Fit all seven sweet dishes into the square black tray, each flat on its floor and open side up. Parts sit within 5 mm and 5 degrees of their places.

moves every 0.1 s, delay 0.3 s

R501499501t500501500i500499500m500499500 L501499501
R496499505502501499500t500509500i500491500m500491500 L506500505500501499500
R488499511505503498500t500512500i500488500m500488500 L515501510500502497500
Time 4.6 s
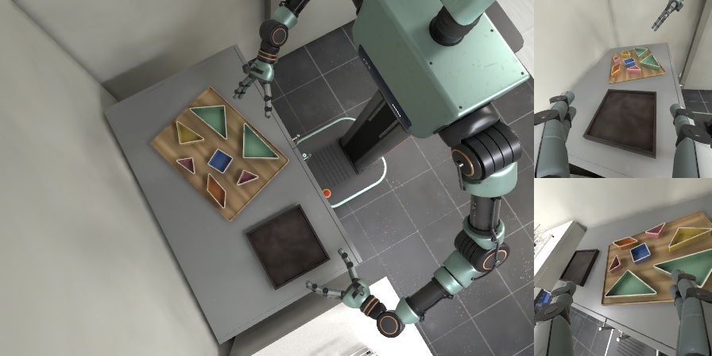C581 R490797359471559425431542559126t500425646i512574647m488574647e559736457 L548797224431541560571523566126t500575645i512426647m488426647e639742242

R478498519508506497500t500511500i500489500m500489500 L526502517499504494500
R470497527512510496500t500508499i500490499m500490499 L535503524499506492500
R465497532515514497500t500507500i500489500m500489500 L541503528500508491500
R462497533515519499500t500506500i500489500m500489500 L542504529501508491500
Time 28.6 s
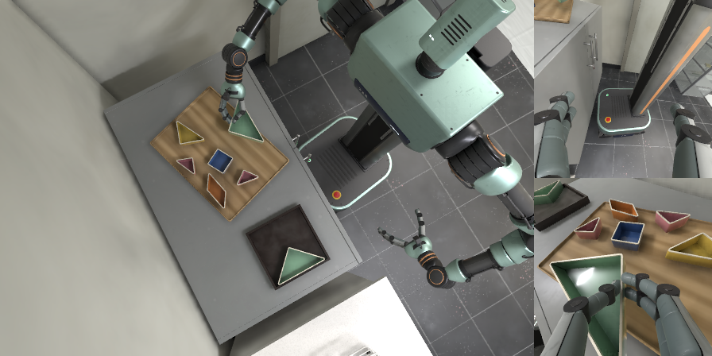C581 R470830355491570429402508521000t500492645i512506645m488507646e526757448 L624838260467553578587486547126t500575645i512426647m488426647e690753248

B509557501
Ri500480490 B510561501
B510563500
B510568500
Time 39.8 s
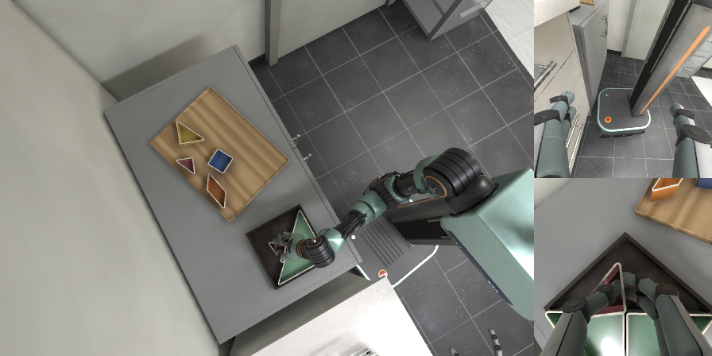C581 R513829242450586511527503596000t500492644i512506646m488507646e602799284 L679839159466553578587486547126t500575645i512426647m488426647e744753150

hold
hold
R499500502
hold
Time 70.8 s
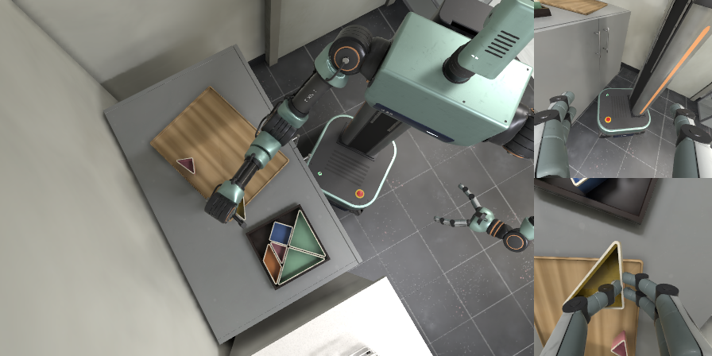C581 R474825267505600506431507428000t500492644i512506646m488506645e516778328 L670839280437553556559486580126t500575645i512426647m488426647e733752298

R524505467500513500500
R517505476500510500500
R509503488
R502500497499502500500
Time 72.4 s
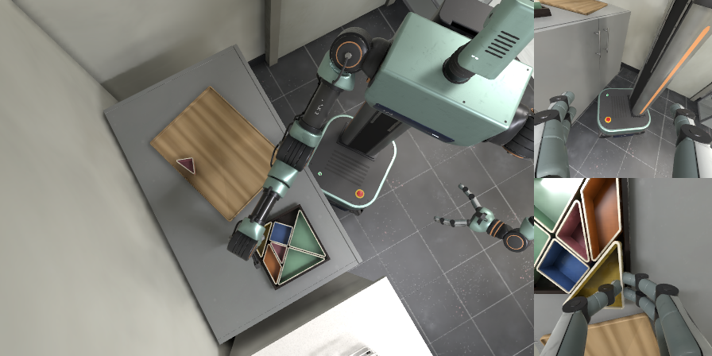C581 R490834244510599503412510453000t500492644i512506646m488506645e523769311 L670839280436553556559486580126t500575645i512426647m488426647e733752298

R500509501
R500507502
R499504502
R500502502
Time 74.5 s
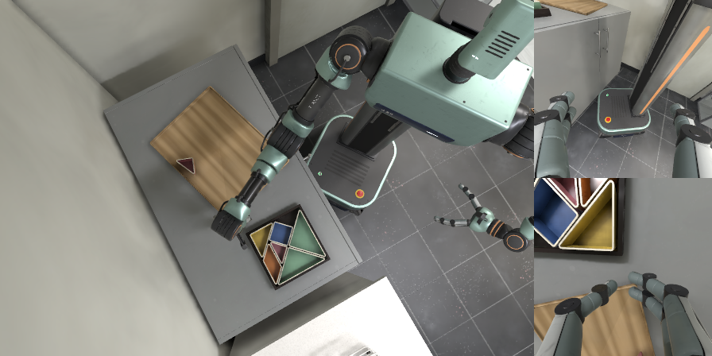C581 R473829262506600503419507442015t500484645i512515646m488515646e513776327 L670838280436553556559486580126t500575645i512426647m488426647e733752298

R461499542499492501500
R463499542500492501500
R463499541500493501500
R463500541499493501500
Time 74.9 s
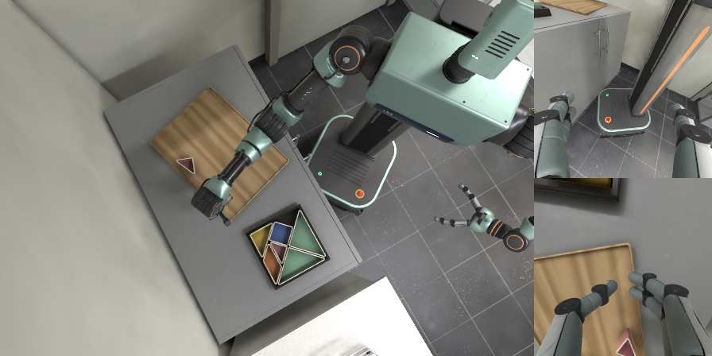C581 R456829280505600503425505434015t500484645i512515646m488515647e503775341 L670839280436553556559486580126t500575645i512426647m488426647e733752298

R462500542499493501500
R463501541499493501500
R465503539499493502500
R471506532499494502500
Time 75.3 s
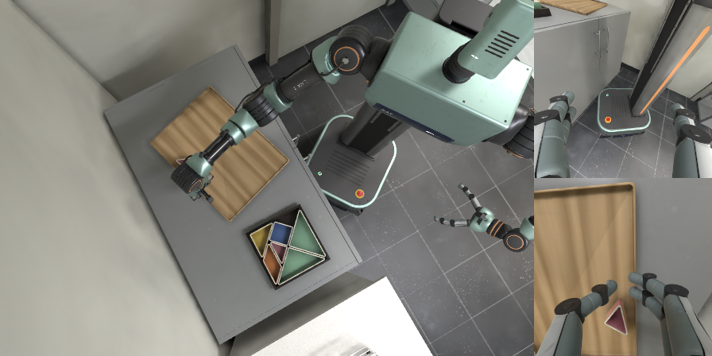C581 R441829297503600502433504426015t500484645i512515646m488515647e495770352 L670839280436553556559486580126t500575645i512426647m488426647e733752298

R480507523500496501500
R489503512
R497500504500499500500
hold
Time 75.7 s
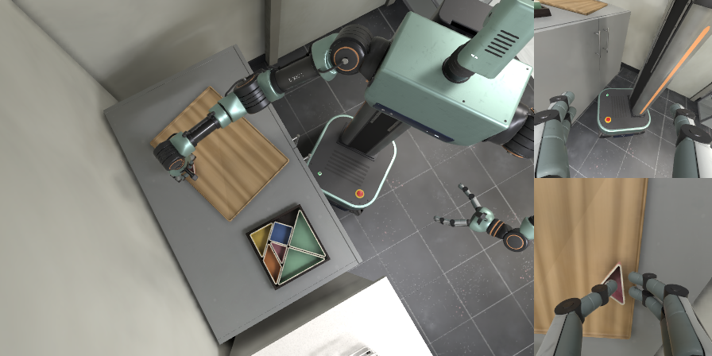C581 R427831312501600501440502420015t500484645i512515646m488515647e491766356 L670838280436553556559486580126t500575645i512426647m488426647e733752298

hold
R500506501500500501500
R500513500
R501516499
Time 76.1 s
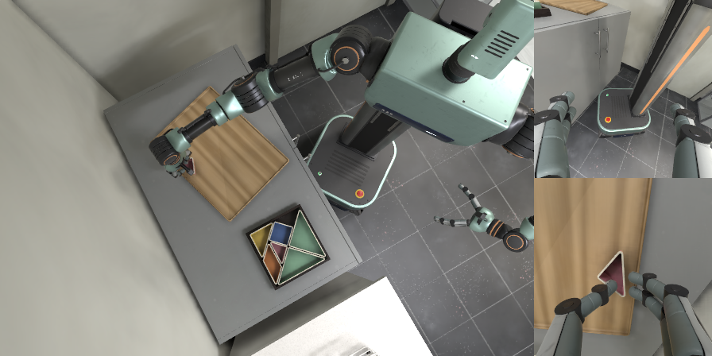C581 R425832313502600502441502419015t500484645i512515646m488515647e490765356 L670839280436553556559486580126t500575645i512426647m488426647e733752298

R501516499
R501513500
R501508501500499500500
R500504501
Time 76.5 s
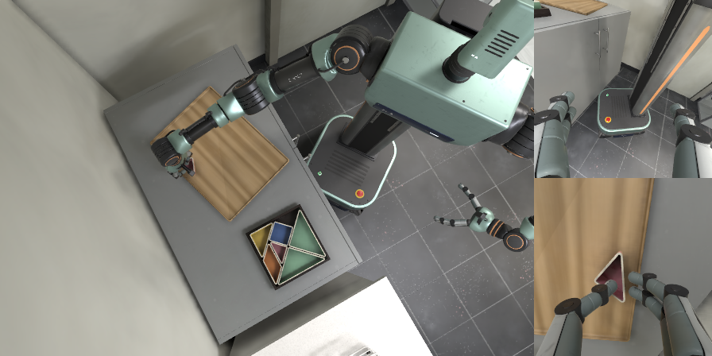C581 R425837313501600502441502419015t500484645i512515646m488515647e491766353 L670838280436553556559486580126t500575645i512426647m488426647e733752298

hold
hold
hold
hold
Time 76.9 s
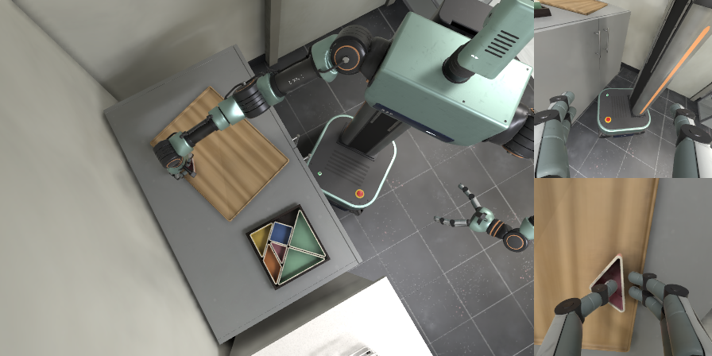C581 R425841313501600502442502419015t500484645i512515646m488515647e491765351 L670838280436553556559486580126t500575645i512426647m488426647e733752298

Rt500503501i500497501m500495500
R501500501t500504501i500496501
Rt500505500i500495500m500494500
R501500501t500506500i500494500m500494500
R500500501t500506500i500494500m500494500
R500500501t500505500i500494500m500495500
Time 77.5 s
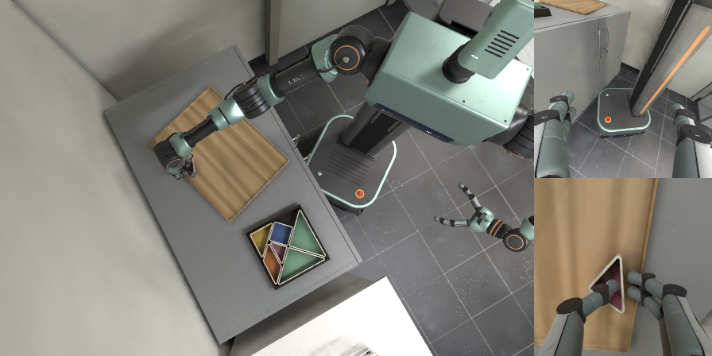C581 R425841313501600502442502419009t500486646i512513647m488512647e491765352 L670838280437553556559486580126t500575645i512426647m488426647e733752298

Rt500506498i500495498m500495498
R501498501t500518490i500487493m500486492
R501491501t500528481i500479487m500477486
R500482501500501500500t500530478i500476486m500475485
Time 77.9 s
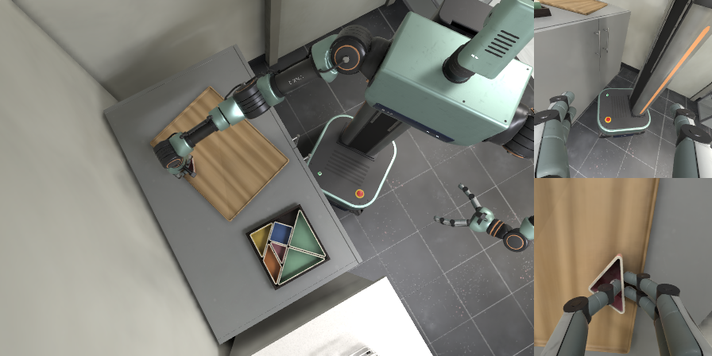C581 R425841313501600502442502419000t500491646i512508648m488507648e491765351 L670839280436553556559486580126t500575645i512426647m488426647e733752298

R501473501500504500500t500530479i500476486
R505468501500509500500m500475486
R516470501500519500500t500529481
R529478500500527500500
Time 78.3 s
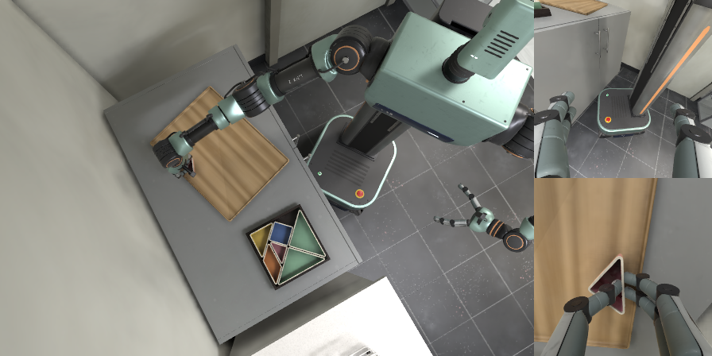C581 R425837313501600502441502419000t500493644i512507646m488506646e491766355 L670838280437553556559486580126t500575645i512426647m488426647e733752298

R537486500500531500500
R541493500499532499500
R541498500499533499500
R541499500500533499500
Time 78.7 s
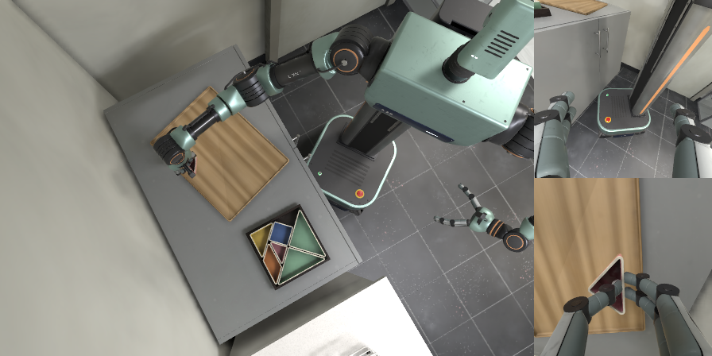C581 R433826313501600502419501441000t500493644i512507646m488506646e492769367 L670838280437553556559486580126t500575645i512426647m488426647e733752298

R542499499500533499500
R541499499499532499500
R542500500499533499500
R541502500500533499500
